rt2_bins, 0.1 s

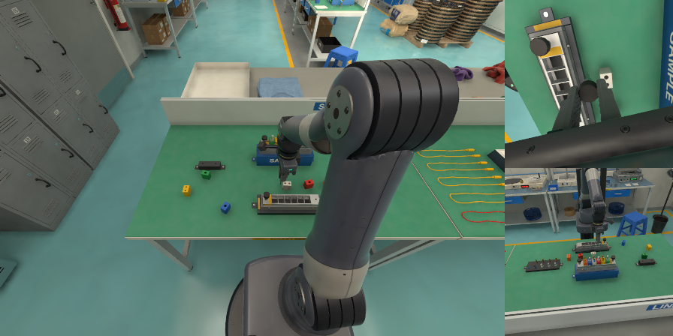R 441 41 134, 0 0 -100, 100 9 0, 23. Base. Head 0 52. Camera 16 154 713, 62 0 -78, 0 -100 0

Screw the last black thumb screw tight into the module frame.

0 121 110 128 129 128 154 222 128 128 128 128 128
